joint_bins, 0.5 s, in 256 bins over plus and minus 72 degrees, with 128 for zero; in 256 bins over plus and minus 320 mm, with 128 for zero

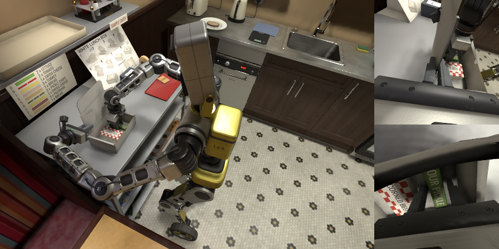R joints 95 11 -112 76 -79 71 -117, 489 -25 19, 0 0 -100, 0 -100 0, 42. L joints 62 33 -51 62 122 -78 104, 555 106 128, -3 -91 -41, -100 3 1, 6. Torso joints 402. Base. Camera -33 612 938, 14 -64 -75, -95 -30 9

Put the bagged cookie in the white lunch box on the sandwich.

148 140 139 141 137 145 129 98 128 128 128 128 128 128 128 1 128 128 128 128
